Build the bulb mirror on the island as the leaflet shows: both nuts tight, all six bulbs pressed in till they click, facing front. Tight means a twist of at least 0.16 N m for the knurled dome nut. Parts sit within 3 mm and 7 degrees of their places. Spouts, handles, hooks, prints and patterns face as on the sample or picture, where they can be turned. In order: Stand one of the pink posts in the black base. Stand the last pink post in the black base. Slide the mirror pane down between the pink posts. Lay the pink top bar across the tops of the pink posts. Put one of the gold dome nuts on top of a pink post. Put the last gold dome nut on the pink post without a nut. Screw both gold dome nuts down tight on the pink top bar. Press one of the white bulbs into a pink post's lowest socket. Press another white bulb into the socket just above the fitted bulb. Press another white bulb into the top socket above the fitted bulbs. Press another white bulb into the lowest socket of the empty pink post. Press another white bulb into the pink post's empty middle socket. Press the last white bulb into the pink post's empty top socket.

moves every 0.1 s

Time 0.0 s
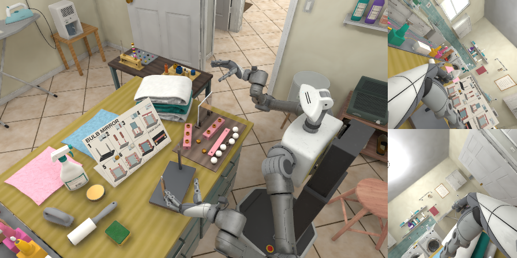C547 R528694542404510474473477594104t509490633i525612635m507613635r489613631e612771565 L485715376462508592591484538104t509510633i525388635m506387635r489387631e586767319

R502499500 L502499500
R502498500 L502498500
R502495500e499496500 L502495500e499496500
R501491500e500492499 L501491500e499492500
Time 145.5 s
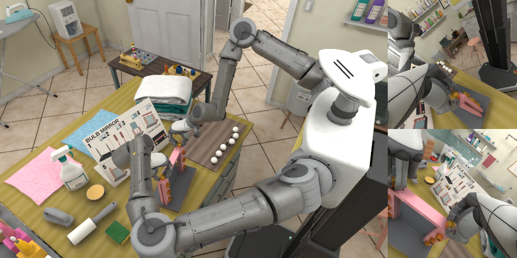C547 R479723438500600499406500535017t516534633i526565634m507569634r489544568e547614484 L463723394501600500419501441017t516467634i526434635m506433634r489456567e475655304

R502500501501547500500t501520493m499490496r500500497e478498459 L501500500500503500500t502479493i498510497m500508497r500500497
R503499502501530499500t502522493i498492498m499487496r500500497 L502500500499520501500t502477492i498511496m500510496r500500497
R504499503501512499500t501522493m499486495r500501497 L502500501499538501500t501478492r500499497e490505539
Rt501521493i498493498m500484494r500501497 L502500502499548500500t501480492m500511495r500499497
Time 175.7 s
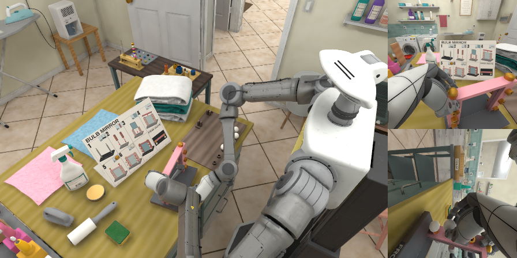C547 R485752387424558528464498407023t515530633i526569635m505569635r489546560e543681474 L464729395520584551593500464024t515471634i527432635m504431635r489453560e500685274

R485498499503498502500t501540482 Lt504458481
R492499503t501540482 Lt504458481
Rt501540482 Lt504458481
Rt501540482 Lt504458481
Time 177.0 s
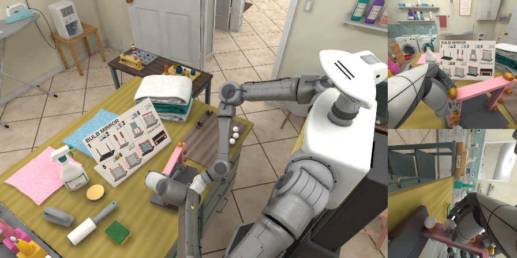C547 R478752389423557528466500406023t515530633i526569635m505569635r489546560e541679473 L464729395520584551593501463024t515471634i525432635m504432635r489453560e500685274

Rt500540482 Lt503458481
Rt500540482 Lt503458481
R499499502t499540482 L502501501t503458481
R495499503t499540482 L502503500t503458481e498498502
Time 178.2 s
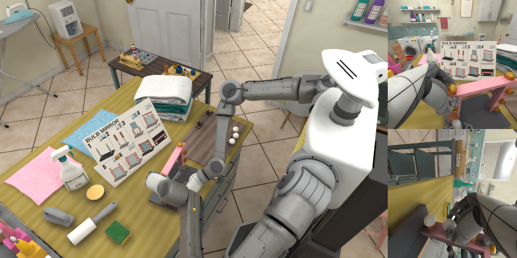C547 R474752390424558528466500406023t515530633i526569635m505569635r489546560e541677473 L464729395517584552594503465023t517462632i527423636m510422636r489453560e501685273

Rt505541482 Lt504467483m496529488
R485500509t505541482 Lt503468484
R492500506t505541482 L508508501t503468484
R499500504t505541482 L507508501t503469484
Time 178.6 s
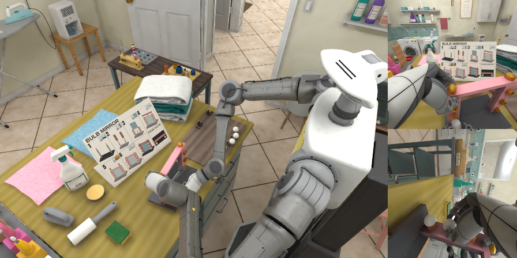C547 R474752390423558528466500406022t515531633i526569635m505569635r489546560e541678473 L463729395517584552593503464024t517462632i526423637m507422636r489453560e501685274

R505500501t505540482 L505507501t503468484
R511500498t505540482 L504507502t503468484
R513500497t505540481 L503506501t504466483
R513500496t505540482 L503506501t504464482m499526489
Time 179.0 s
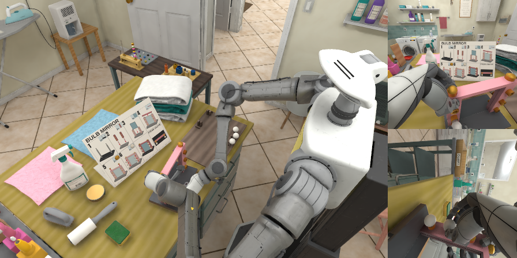C547 R476752390423557529465500406022t515531633i526569635m505569635r489546560e541679473 L463729396519583552593502464024t516468633i526429636m507428635r489453560e501685274

Rt505540482i497479492 Lt504462482
Rt505541482 L502506500t505460482m498523490
Rt505541481 Lt505460482
R507500497t505541481 Lt505459481
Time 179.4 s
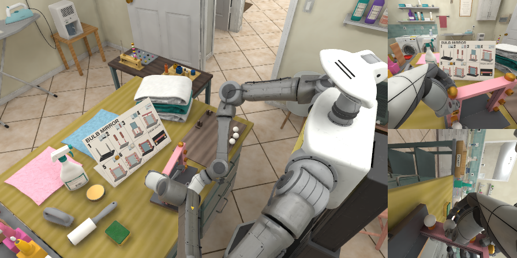C547 R477752390423557529465500406022t515530634i526568635m505569635r489546560e541679473 L464729396519583552593501464024t515470633i525431635m506430635r489453560e500684274

Rt505541481 Lt505459481
Rt505541481 Lt505459481
Rt505541481 Lt505458481
Rt504536485i497483494m501483492 Lt505458481
R504500498t501516496i498493498m501492497 L500503500t505458482
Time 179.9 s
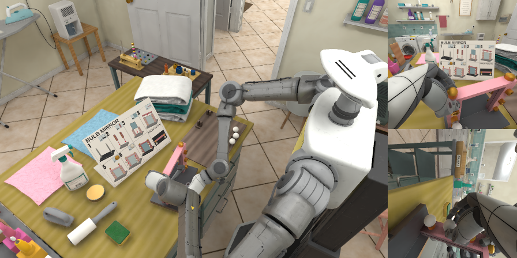C547 R477751390423557528466500406023t515530634i527568635m506569635r489546560e541679473 L464729396520583552593501463024t515471633i525432635m506432634r489453560e500684274

R503500498t500499500i500501500m499500500 L501499500t505457482
R502500499m499500500 L501499500t505457481
Ri500501500m499501500 Lt505458481
Rt500501500i500501500 Lt505457481
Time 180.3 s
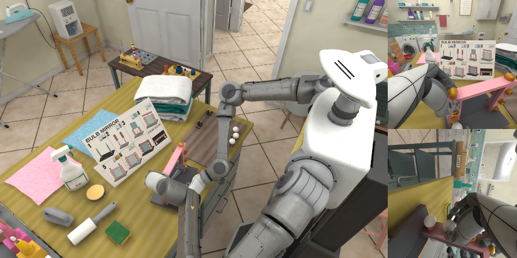C547 R477752389423557528466500406027t515527634i526570635m505571636r489546560e541679473 L464729395520584551593500464024t515471633i525432635m506431635r489453560e500684274

R504499499t500500499i500502500m500502500e498498497 Lt505458481
R510498497t499496499i500506500m501506499r500499502e498498497 Lt505458481
R517495494t499493500i500509500m501510500r500499506e499499499 Lt505458481
R527493496498501499500t499491500i499511500m501511500r500499506e501501502 Lt505458481
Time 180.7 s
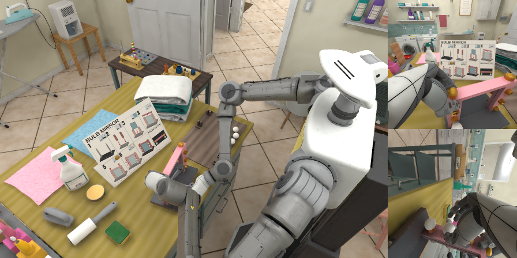C547 R482751387423557528466500406040t514522634i526578635m505579635r489545564e541678473 L464729395520584551593500464024t515471633i525432635m506431635r489453560e500684274

R535492501496503498500i499509500m501508500r500499506 Lt505458481
R535494516493506495500t499496500r500499505 Lt505458481
R531497532489508492500t500499501m501501500r500499504e523505538 Lt505458481
R527499542487510491500e530504546 Lt505458481
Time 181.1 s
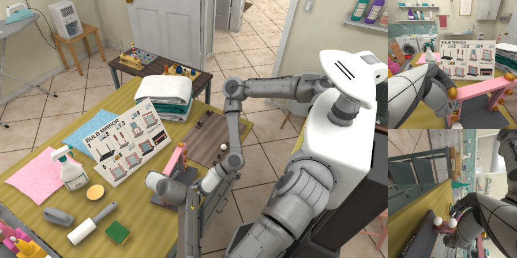C547 R496749396431567527457492410052t513517634i525585635m507585635r489544570e547680483 L464729395520584551593500464024t515471633i525432635m506431635r489453560e500684274

R525499545486510491500e534502546 Lt505458481
R524500545486510491500e538500546 Lt505458481
R524500544486510490500e541498544 Lt505458481
R525500544486510490500e545498542 Lt505458481
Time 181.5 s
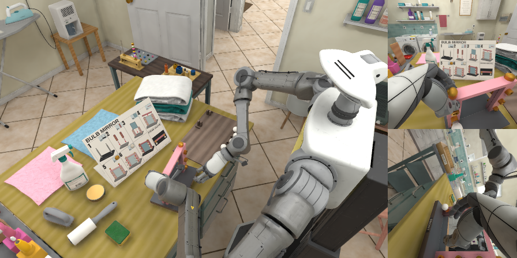C547 R507749415446581520443481420051t513517634i525585635m507585635r489544571e562680503 L464729395520584551593500464024t515471633i525432635m506431635r489453560e500684274

R525500545486510491500e548495540 Lt505458481
R525501545486510491500e551493537 Lt505458481
R524501545486510490500e553491534 Lt505458481
R524501545486510490500e555490530 Lt505458481
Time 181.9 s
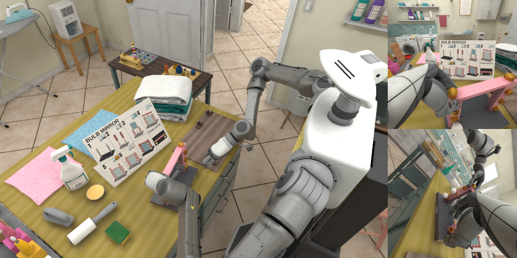C547 R517750433460591509429476434051t513517634i525585635m507585635r489544571e584678519 L464729395520584551593500464024t515471633i525432635m506431635r489453560e500684274

R524501545486510491500e556488526 Lt505458481
R525501545486510491500 Lt505458481
R525501545486510491500 Lt505458481
R524501546486510490500 Lt505458481
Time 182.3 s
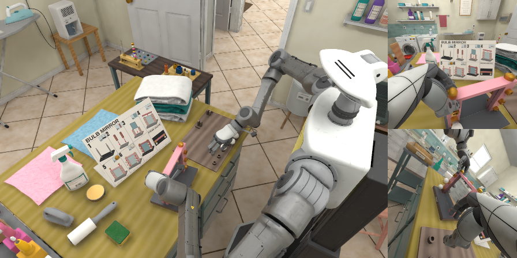C547 R528751452474596495417474451051t513517634i525585635m507585635r489544571e608673529 L464729395520584551593500464024t515471633i525432635m506431635r489453560e500684274

R524502546486509490500 Lt505458481
R524502545486509491500 Lt505458481
R525502545486510491500 Lt505458481
R525502545487510490500 Lt505458481
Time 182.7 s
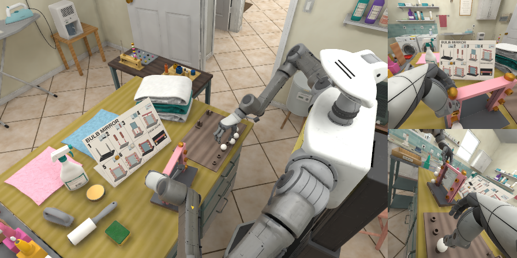C547 R538752471486596477408479468051t513517634i525585635m507585635r489544571e630668531 L464729395520584551593500464024t515471633i525432635m506431635r489453560e500684274

R525502545487510490500 Lt505458482m500521490
R524502545486510491500 Lt505458482
R524502545486510491500 Lt505458481
R525503545486510490500 Lt505458481
